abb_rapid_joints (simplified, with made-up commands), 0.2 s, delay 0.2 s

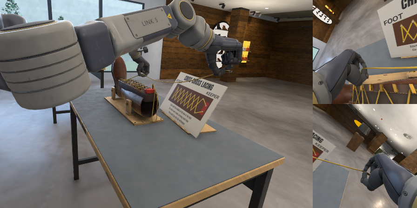R joints 44 96 -73 73 62 -46 30, 722 -223 324, 49 7 -87, 86 13 50, 0, tips 18 38 106, 19 53 108, 6 45 62, -10 43 56, -22 41 51. L joints 51 93 -81 57 65 -70 40, 655 451 188, 0 0 -100, -85 -53 0, 0, tips 17 -40 106, 20 -49 108, 7 -45 63, -10 -43 56, -22 -42 51. Torso joints 514. Base. Camera 338 -706 391, 33 90 -29, 95 -32 8
T_ROB_R: MoveAbsJ [43.5,95.8,-73.3,72.9,62.1,-46.0,29.6], v10, fine, tool0;
T_ROB_R: g_MoveTo 0.0;
T_ROB_R: Set_thumb [17.8,38.5,106.3];
T_ROB_R: Set_index [19.1,53.3,108.3];
T_ROB_R: Set_middle [6.4,45.4,62.3];
T_ROB_R: Set_ring [-10.4,43.2,56.0];
T_ROB_R: Set_little [-21.6,41.4,51.0];
T_ROB_L: MoveAbsJ [50.7,93.3,-80.9,56.5,64.9,-70.1,40.1], v10, fine, tool0;
T_ROB_L: g_MoveTo 0.0;
T_ROB_L: Set_thumb [17.0,-40.2,106.5];
T_ROB_L: Set_index [19.7,-48.8,107.7];
T_ROB_L: Set_middle [6.7,-44.8,63.1];
T_ROB_L: Set_ring [-9.8,-43.3,56.1];
T_ROB_L: Set_little [-21.7,-41.8,50.9];
Set_torso [513.5];
Set_base [0.0,0.0,0.0];

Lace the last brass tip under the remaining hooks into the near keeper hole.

T_ROB_R: MoveAbsJ [43.3,95.8,-73.3,72.9,61.9,-46.2,29.9], v10, fine, tool0;
T_ROB_R: g_MoveTo 0.5;
T_ROB_R: Set_thumb [19.8,57.6,96.3];
T_ROB_R: Set_index [25.0,30.4,83.3];
T_ROB_R: Set_middle [6.4,45.5,62.2];
T_ROB_R: Set_ring [-10.7,42.6,56.5];
T_ROB_R: Set_little [-21.1,41.4,51.0];
T_ROB_L: MoveAbsJ [50.6,93.0,-81.2,56.3,64.3,-69.6,40.4], v10, fine, tool0;
T_ROB_L: g_MoveTo 0.1;
T_ROB_L: Set_thumb [21.2,-63.5,88.4];
T_ROB_L: Set_index [24.6,-27.4,88.4];
T_ROB_L: Set_ring [-10.0,-43.5,56.0];
T_ROB_L: Set_little [-21.3,-41.8,50.9];
Set_base [-0.1,0.1,0.0];
